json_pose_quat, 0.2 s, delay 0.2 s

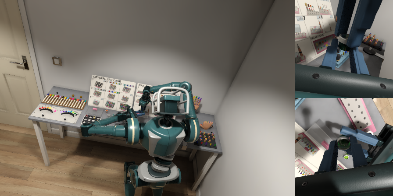R 376 67 217, 0 1 -100, -76 65 0, 25. L 376 66 188, 25 -97 0, -97 -25 1, 23. Base. Camera -836 420 1369, 75 -23 -63, -17 -97 16
{"right": {"position": [0.376, 0.067, 0.217], "rotation": [0.003, -0.417, 0.909, 0.003], "gripper": 0.025}, "left": {"position": [0.376, 0.066, 0.188], "rotation": [0.438, 0.561, -0.429, 0.557], "gripper": 0.023}, "base": [0.000, 0.000, 0.000]}

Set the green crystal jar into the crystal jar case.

{"right": {"position": [0.376, 0.068, 0.218], "rotation": [0.003, -0.415, 0.910, 0.002], "gripper": 0.000}, "left": {"position": [0.376, 0.067, 0.187], "rotation": [0.436, 0.562, -0.427, 0.558], "gripper": 0.000}, "base": [0.000, 0.016, -0.008]}
